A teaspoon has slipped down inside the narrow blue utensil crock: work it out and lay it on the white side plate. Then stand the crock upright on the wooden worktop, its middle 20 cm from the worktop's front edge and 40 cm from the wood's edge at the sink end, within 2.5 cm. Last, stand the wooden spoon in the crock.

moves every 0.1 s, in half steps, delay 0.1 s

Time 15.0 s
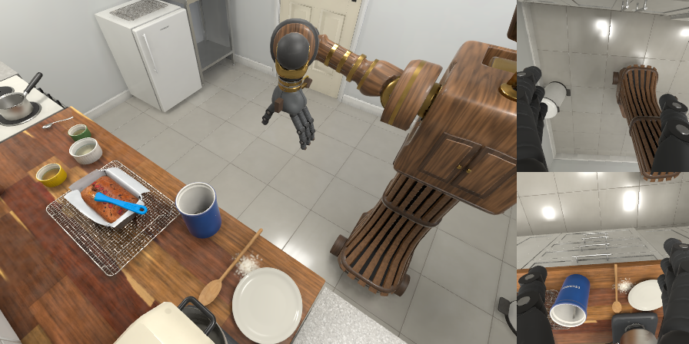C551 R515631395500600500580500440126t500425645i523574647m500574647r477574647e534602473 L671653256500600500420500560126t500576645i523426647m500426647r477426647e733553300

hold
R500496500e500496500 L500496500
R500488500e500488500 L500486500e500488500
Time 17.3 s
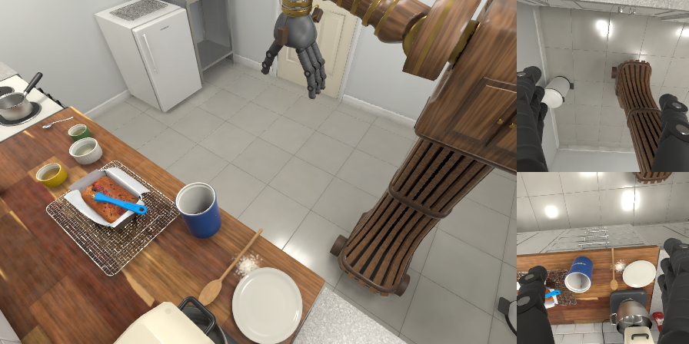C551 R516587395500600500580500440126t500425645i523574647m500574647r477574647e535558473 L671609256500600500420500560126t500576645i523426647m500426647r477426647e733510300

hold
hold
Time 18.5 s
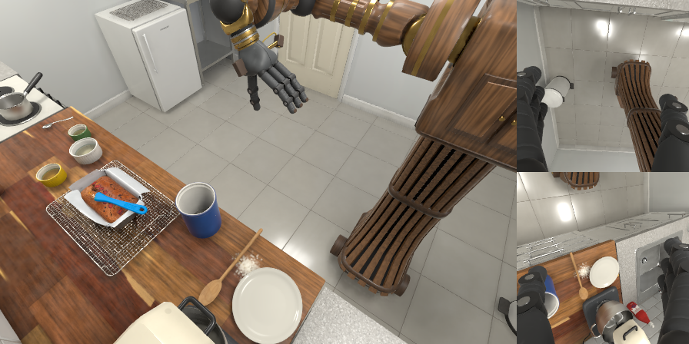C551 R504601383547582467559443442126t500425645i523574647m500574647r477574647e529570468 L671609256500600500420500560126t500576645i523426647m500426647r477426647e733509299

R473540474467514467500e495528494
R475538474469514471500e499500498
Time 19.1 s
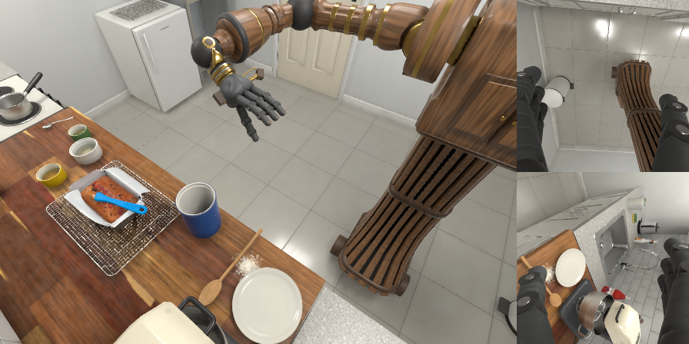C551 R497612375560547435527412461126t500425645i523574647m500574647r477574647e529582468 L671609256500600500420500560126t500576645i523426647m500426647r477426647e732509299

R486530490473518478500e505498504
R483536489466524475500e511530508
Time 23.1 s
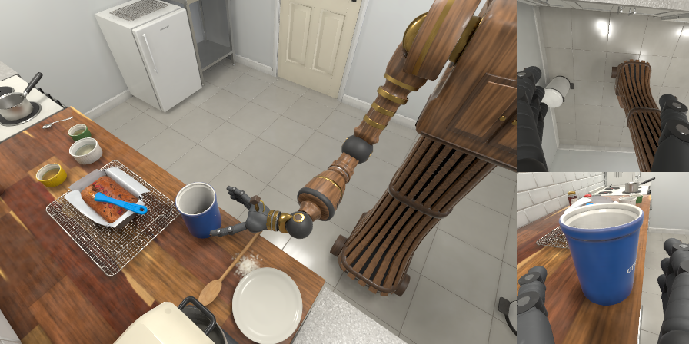C551 R466681355406517529530500596126t500425645i523574647m500574647r477574647e576660403 L671609256500600500420500560126t500576645i523426647m500426647r477426647e733509299

R456534514
R456524514
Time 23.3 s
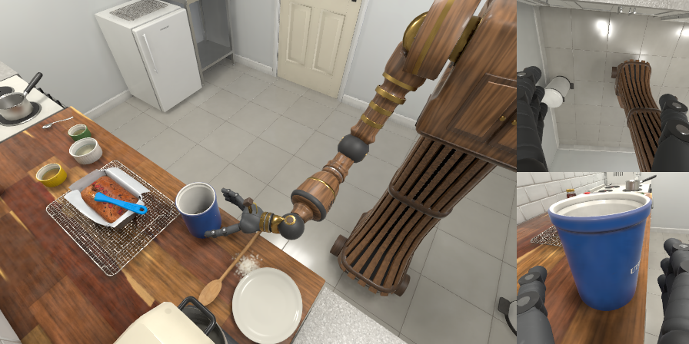C551 R459685357406517529530500596126t500425645i523574647m500574647r477574647e572658402 L671609256500600500420500560126t500576645i523426647m500426647r477426647e733509299

R454514515
R456510514
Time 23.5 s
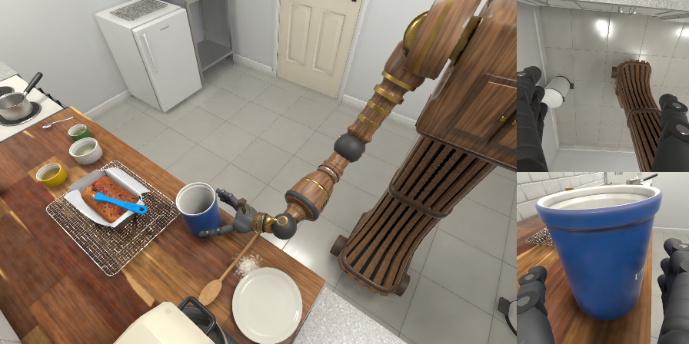C551 R454687358406517529530500596126t500425645i523574647m500574647r477574647e568657401 L671609256500600500420500560126t500576645i523426647m500426647r477426647e733509299

R464506512
R472504510
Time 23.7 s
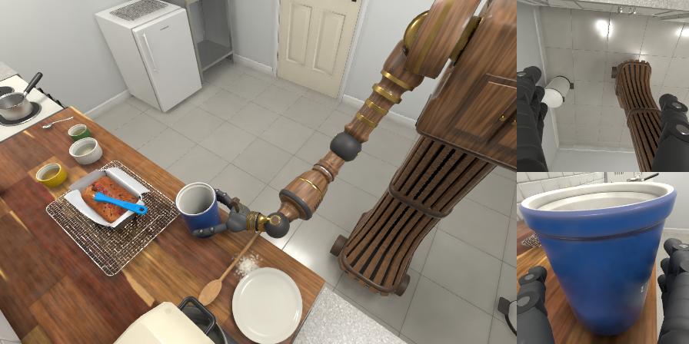C551 R451687359406517529530500596126t500425645i523574647m500574647r477574647e565655401 L671609256500600500420500560126t500576645i523426647m500426647r477426647e733509299

R484502504
hold
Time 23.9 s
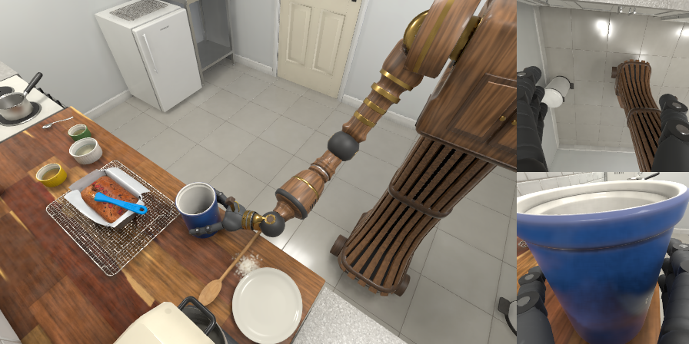C551 R449688360406517529529500596126t500425645i523574647m500574647r477574647e563654400 L671609256500600500420500560126t500576645i523426647m500426647r477426647e733509299

hold
hold
R501498502t500504500i500496500m500496500r500496500
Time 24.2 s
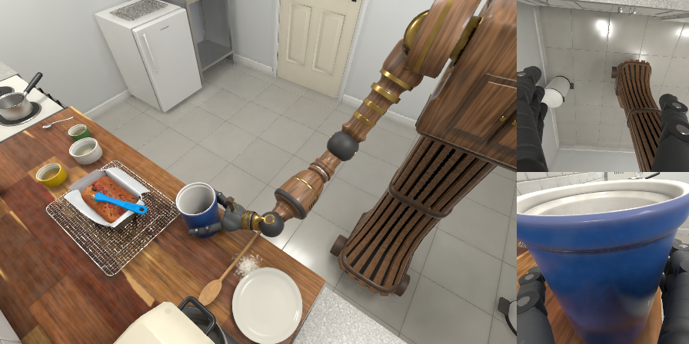C551 R449688360406517529529500596126t500425645i523574647m500574647r477574647e563654400 L671609256500600500420500560126t500576645i523426647m500426647r477426647e733509299

Rt500505500i500495500m500495500r500495500
hold
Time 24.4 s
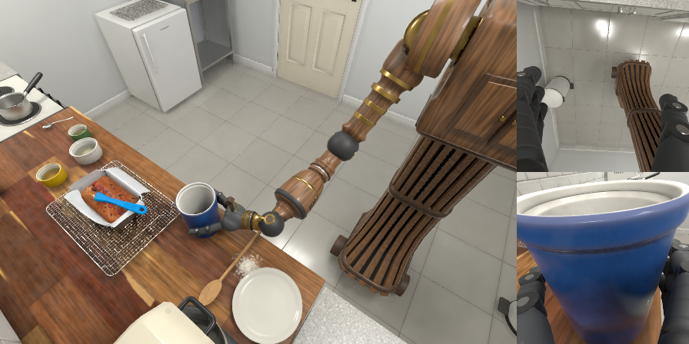C551 R449688360406517529529500596123t500429645i523569647m500569647r477569647e563654400 L671609256500600500420500560126t500576645i523426647m500426647r477426647e733509299

Rt500503500i500496500m500496500r500496500
Rt500503500i500496500m500496500r500496500
Rt500503500i500496500m500496500r500496500
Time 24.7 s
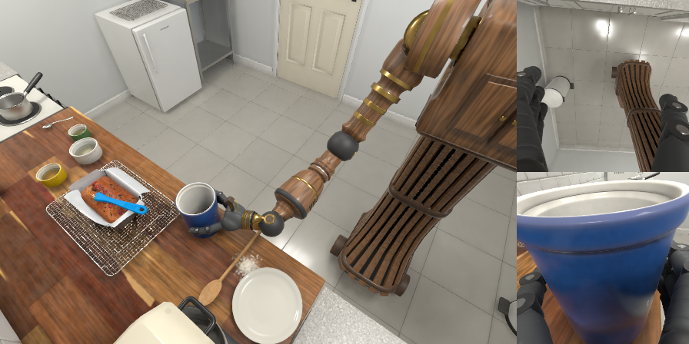C551 R449687360406517529529500596117t500431645i523566647m500566647r477566647e563654400 L671609256500600500420500560126t500576645i523426647m500426647r477426647e732509299

Rt500503500i500501500m500501500r500501500
Rt500503500
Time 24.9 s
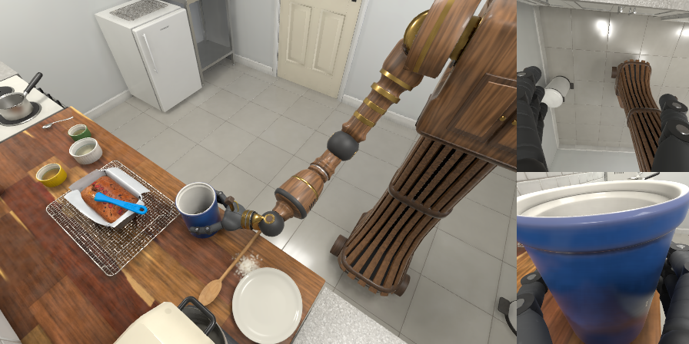C551 R449687360406517529529500596116t500433645i523567647m500567647r477567647e563654400 L671609256500600500420500560126t500576645i523426647m500426647r477426647e732509299

Rt500503500
Rt500503500
Rt500499500
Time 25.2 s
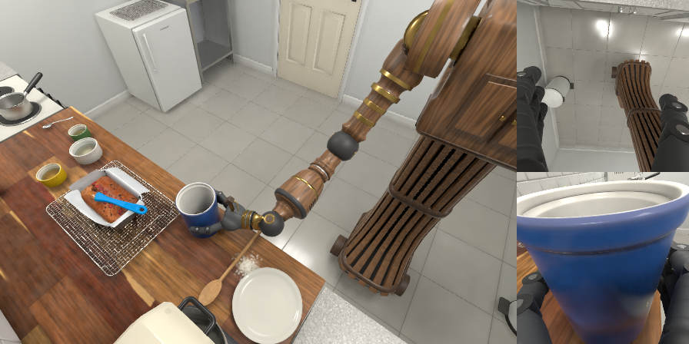C551 R449687360406517529529500596116t500434645i523568647m500568647r477568647e563654400 L671609256500600500420500560126t500576645i523426647m500426647r477426647e732509299

Rt500510502i500494501m500494501r500493501
Rt500524503i500487503m500487503r500487503
Rt500534501i500482503m500482503r500482503
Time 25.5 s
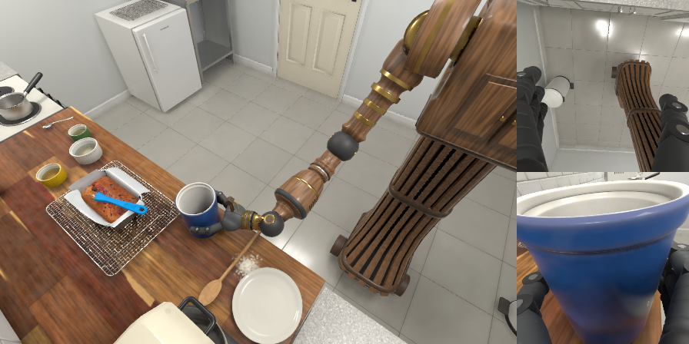C551 R449687360406517529529500596113t500436646i523566647m500566647r477566647e563654400 L671609256500600500420500560126t500576645i523426647m500426647r477426647e732509299

R500496500
R500478500m500483503r500483503
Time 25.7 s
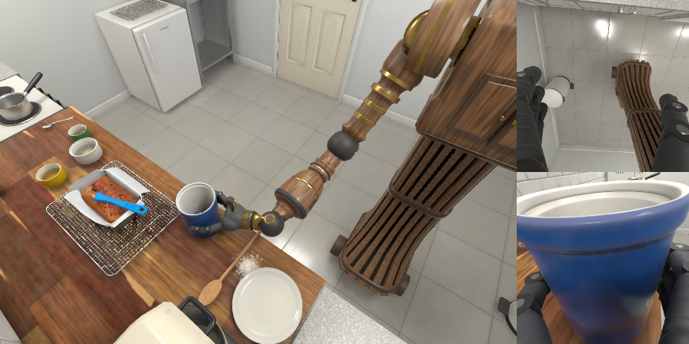C551 R449687360406517529529500596111t500437646i523565647m500565647r477566647e563654400 L671609256500600500420500560126t500576645i523426647m500426647r477426647e732509299

R502456499502498499500
R509438491508494503500
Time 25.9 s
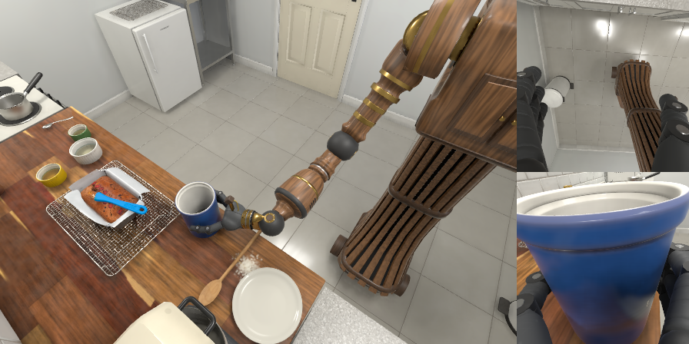C551 R449683359406518528528498596110t500437646i523565647m500565647r477566647e564655402 L671609256500600500420500560126t500576645i523426647m500426647r477426647e732509300

R521438480519490506500
R533452467529484508500
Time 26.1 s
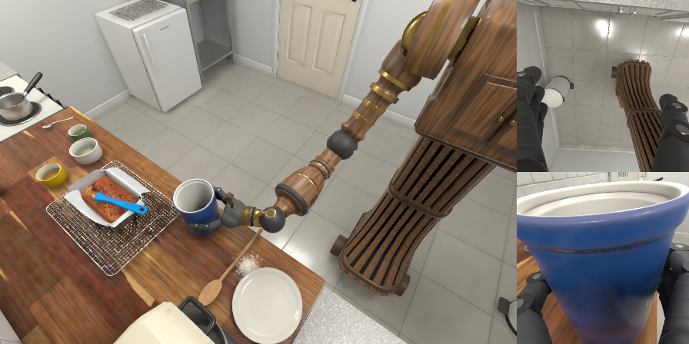C551 R451677357404514525523491597110t500437646i523565647m500565647r477566647e566656404 L671609256500600500420500560126t500576645i523426647m500426647r477426647e732509299

R540470459536480508500
R542480455539478509500
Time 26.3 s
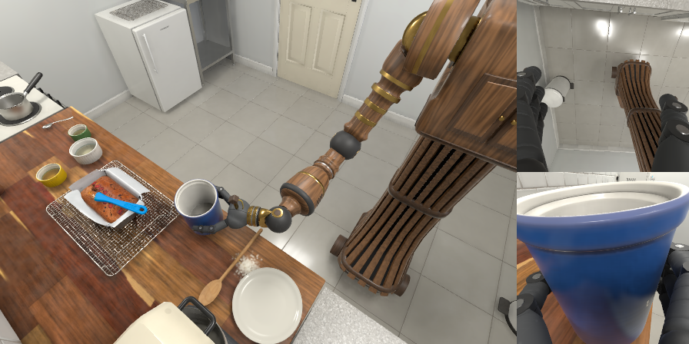C551 R455675353402510520518481596110t500437646i523565647m500565647r477566647e569658404 L671609256500600500420500560126t500576645i523426647m500426647r477426647e732509299

R541482454541478510500
R540484456541478510500
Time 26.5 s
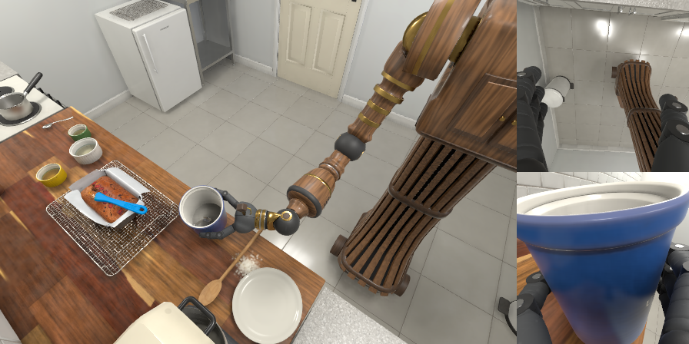C551 R459673347401504513511466594110t500437646i523565647m500565647r477565647e573659404 L671609256500600500420500560126t500576645i523426647m500426647r477426647e732509299

R543488457540476508500
R543490457539476509500
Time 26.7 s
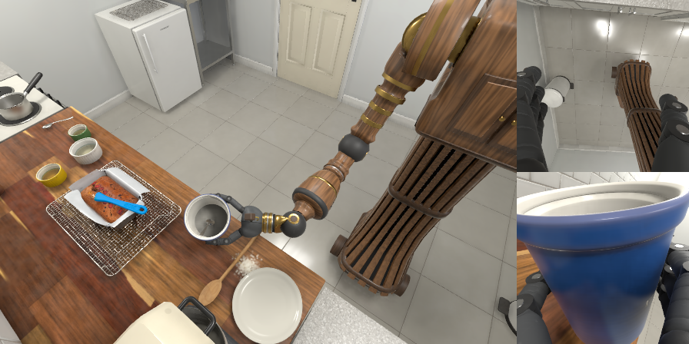C551 R463673342400500504504452588110t500436646i523564647m500565647r477565647e577661405 L671609256500600500420500560126t500576645i523426647m500426647r477426647e732509299

R542492455540476511500
R542496455541476510500
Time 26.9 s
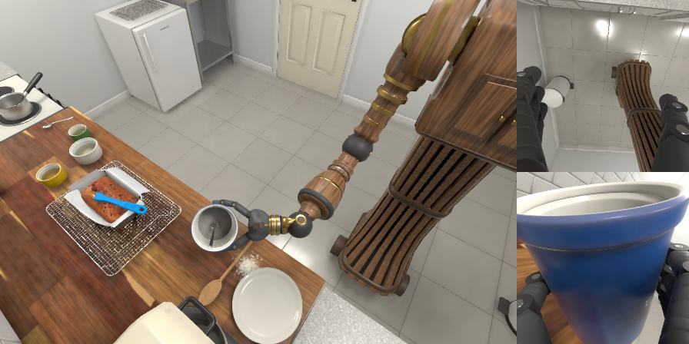C551 R469672336400496492497436577110t500436646i523564648m500564648r477565647e580662406 L671609256500600500420500560126t500576645i523426647m500426647r477426647e732509299

R540502456540476508500
R540504456540478508500
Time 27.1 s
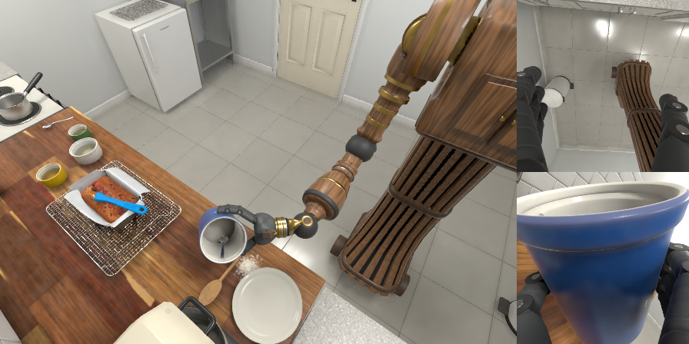C551 R472673332401495485493428569110t500435646i523563648m500564648r477564648e583663407 L671609256500600500420500560126t500576645i523426647m500426647r477426647e732509299

R540506456540478508500t500535501i500486502m500486502r500485502
R540508456540476508500 L504498503
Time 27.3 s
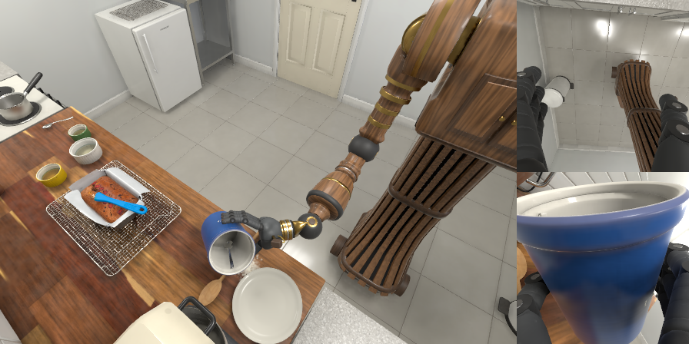C551 R478675325403496474490415552110t500435646i523563648m500563648r477564648e586664407 L671609256500600500420500560126t500576645i523426647m500426647r477426647e732509299

R541508458539476509500
R540508456539476509500
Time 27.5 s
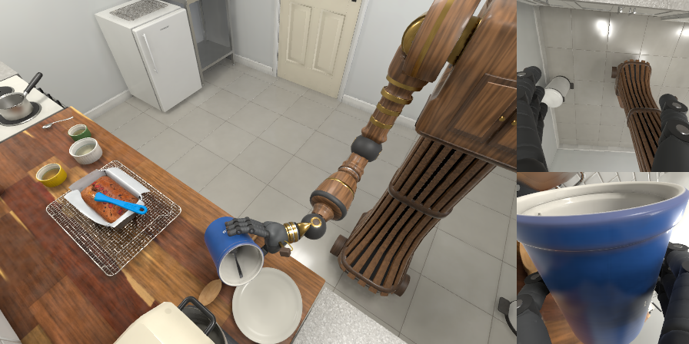C551 R481676321406497467489410541110t500435646i523563648m500563648r477563648e589664407 L671609256500600500420500560126t500576645i523426647m500426647r477426647e733509300

R539508457539478509500
R533506465533480508500
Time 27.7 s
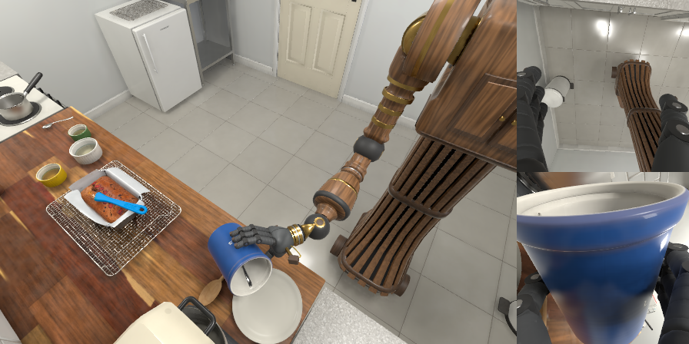C551 R486678315410500457489403523110t500435646i523563648m500563648r477563648e591665407 L671609256500600500420500560126t500576645i523426647m500426647r477426647e733509300

R526502473525484505500
R515498485515492503500
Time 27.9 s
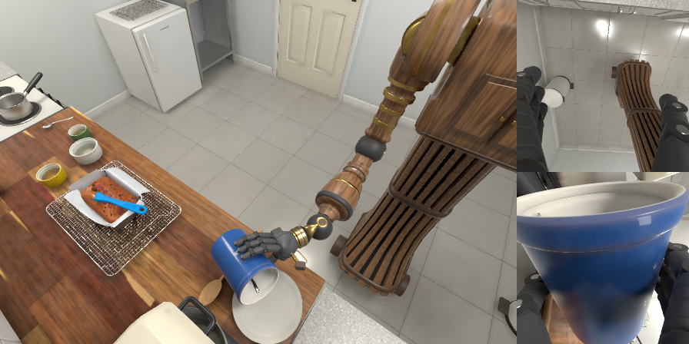C551 R488679313411503454489402516110t500435646i523563648m500563648r477563648e592665408 L671609256500600500420500560126t500576645i523426647m500426647r477426647e733509300

hold
hold
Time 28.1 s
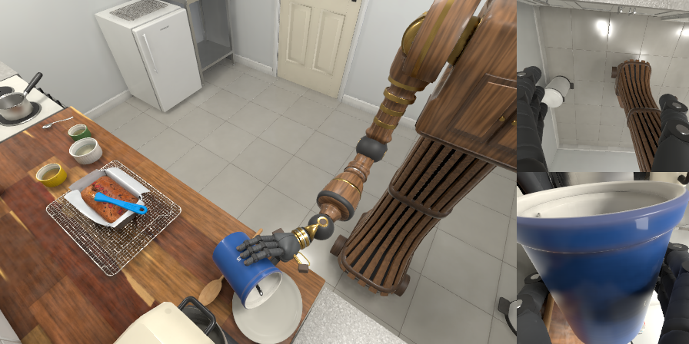C551 R489679312412503453489401513110t500435646i523563648m500563648r477563648e592665407 L671609256500600500420500560126t500576645i523426647m500426647r477426647e733509300

hold
R503494501
hold
R508498494506500508500
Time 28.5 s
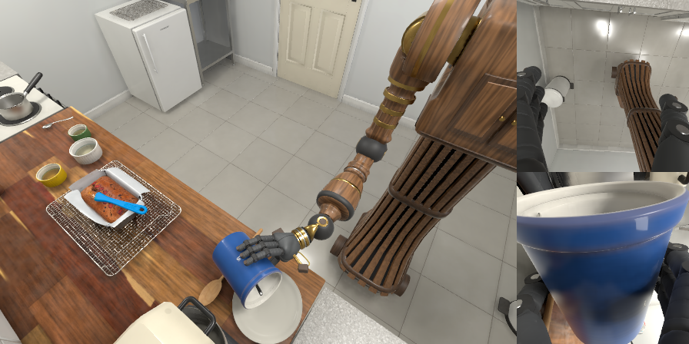C551 R489679312412503453489402513110t500435646i523563648m500563648r477563648e592665407 L671609256500600500420500560126t500576645i523426647m500426647r477426647e733509300

R512500489514500513500
R518502482523500518500
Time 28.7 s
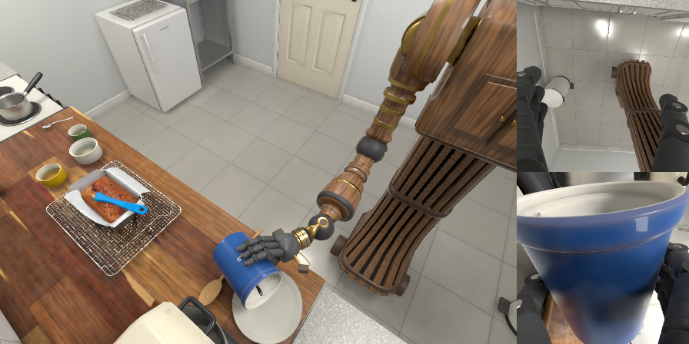C551 R489679311412502453492401510110t500435646i523563648m500563648r477563648e593665406 L671609256500600500420500560126t500576645i523426647m500426647r477426647e733509300

R520502478526500520500
R522504477527500522500
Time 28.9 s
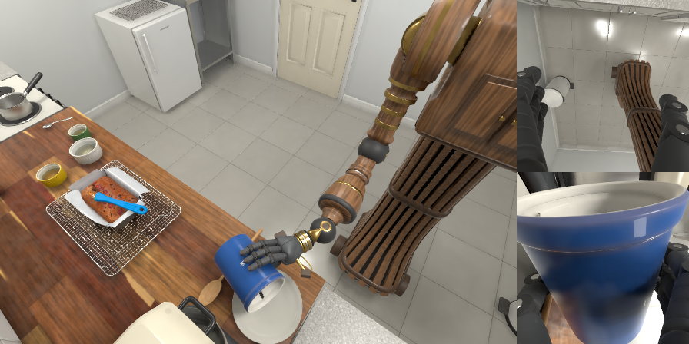C551 R491680309412501453499400501110t500435646i523563648m500563648r477563648e594664403 L671609256500600500420500560126t500576645i523426647m500426647r477426647e733509300

R521502480527500522500
R518498479525500523500
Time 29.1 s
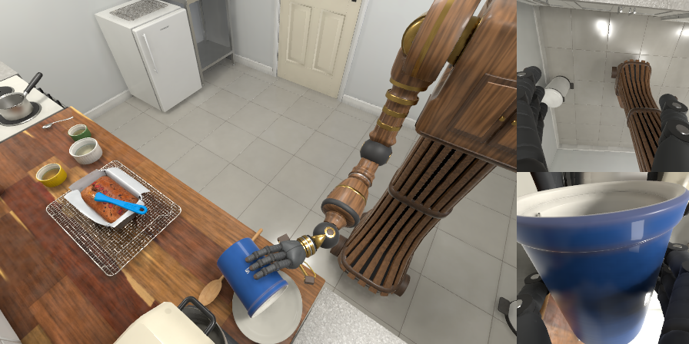C551 R493681306412498453507401490110t500435646i523563648m500563648r477563648e595664401 L671609256500600500420500560126t500576645i523426647m500426647r477426647e733509300

R518494479525500523500
R520494478527500522500
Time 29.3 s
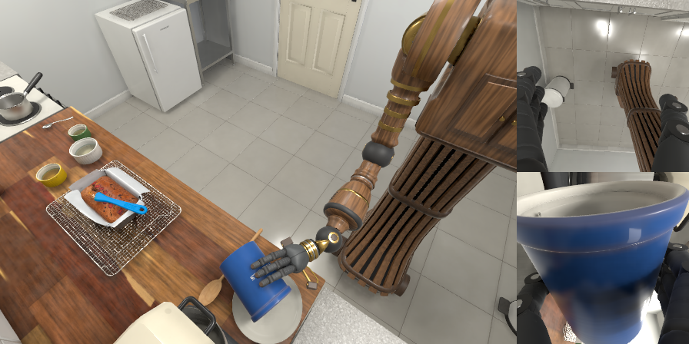C551 R495681304412495453515403481110t500435646i523563648m500563648r477563648e596664399 L671609256500600500420500560126t500576645i523426647m500426647r477426647e733509300

R522494477527500522500
R520490478527500522500
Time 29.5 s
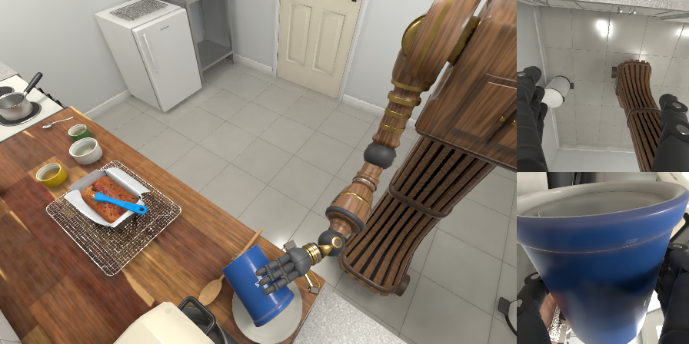C551 R497681301412494452523407471110t500435646i523563648m500563648r477563648e597663397 L671609256500600500420500560126t500576645i523426647m500426647r477426647e733509300

R518488479527500522500
R516488483522500520500
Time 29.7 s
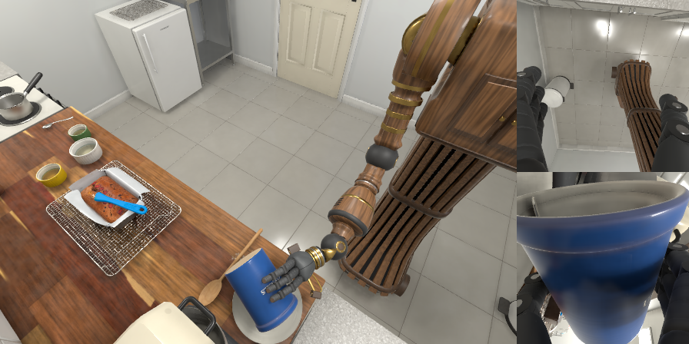C551 R500680298413491451532414459110t500435646i523563648m500563648r477563648e597663395 L671609256500600500420500560126t500576645i523426647m500426647r477426647e733509300

R512490489516500514500
R506492495509500509500
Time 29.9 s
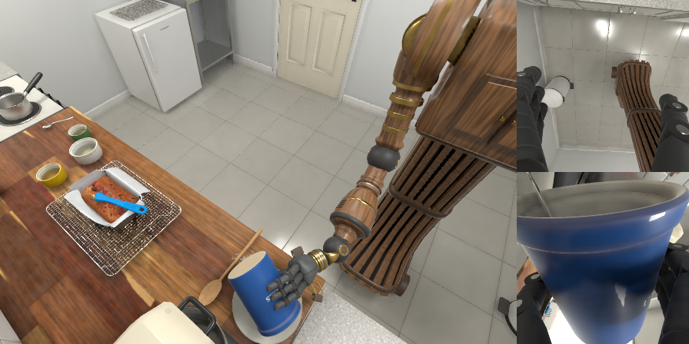C551 R501680297414490451536418455110t500435646i523563648m500563648r477563648e598663394 L671609256500600500420500560126t500576645i523426647m500426647r477426647e733509300

R503494501
R495494512
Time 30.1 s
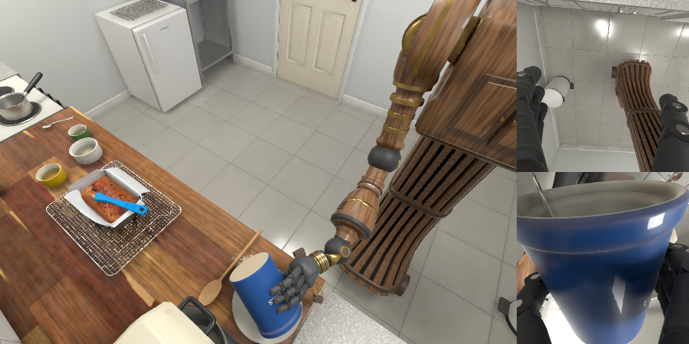C551 R501680296414489451537420453110t500435646i523563648m500563648r477563648e598662394 L671609256500600500420500560126t500576645i523426647m500426647r477426647e733509300

R485494523500500500500
R475496534
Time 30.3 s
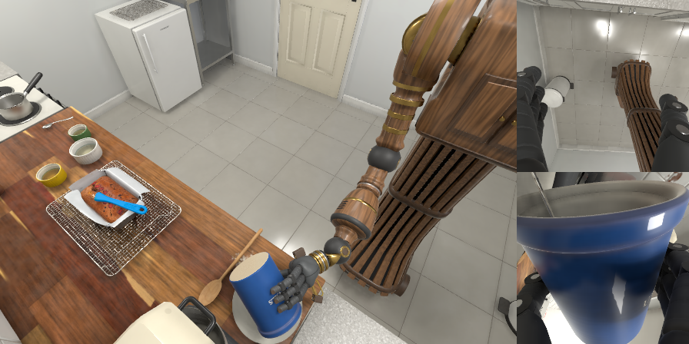C551 R500680298414489450537420453110t500435646i523563648m500563648r477563648e597663396 L671609256500600500420500560126t500576645i523426647m500426647r477426647e733509300

R471496540498500501500i500488502m500488502r500487502
R470496543
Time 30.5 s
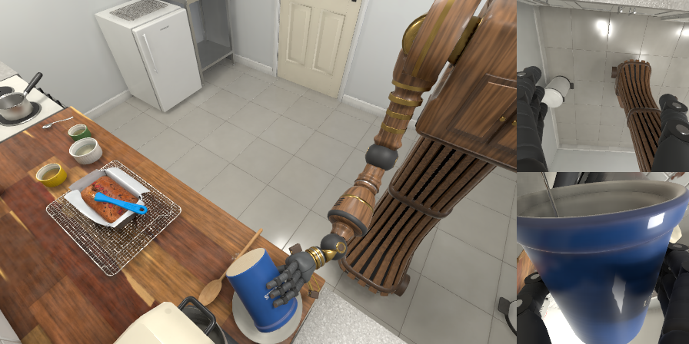C551 R496680303414489451537420453110t500435646i523563648m500563648r477563648e595664399 L671609256500600500420500560126t500576645i523426647m500426647r477426647e733509300

R470494543497500499500
R470492543
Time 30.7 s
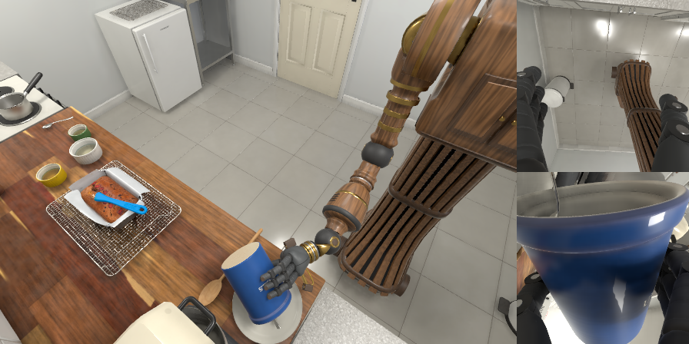C551 R494680306414489450537420453110t500435646i523563648m500563648r477563648e593664403 L671609256500600500420500560126t500576645i523426647m500426647r477426647e733509300

R469490541
R469488541497500499500
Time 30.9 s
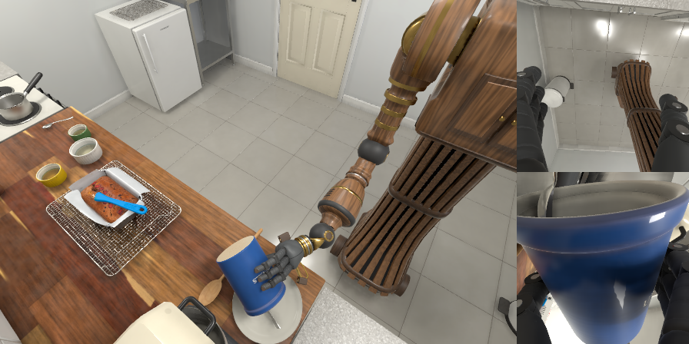C551 R490679311414489451536419454110t500435646i523563648m500563648r477563648e591665406 L671609256500600500420500560126t500576645i523426647m500426647r477426647e733509300

R470488543496502497500
R472484542495502498500
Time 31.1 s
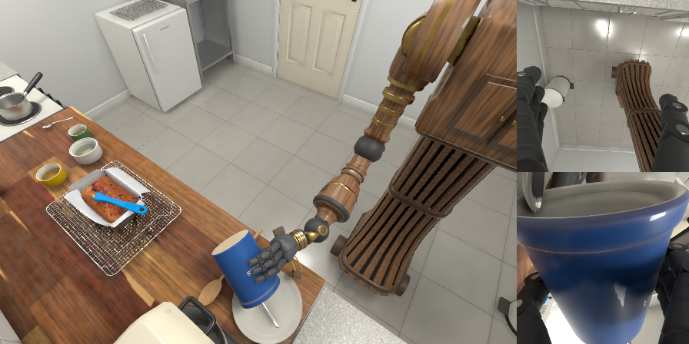C551 R486679315414490451535418455110t500435646i523563648m500563648r477563648e589665410 L671609256500600500420500560126t500576645i523426647m500426647r477426647e733509300

R472480537494500497500
R478478532493500495500
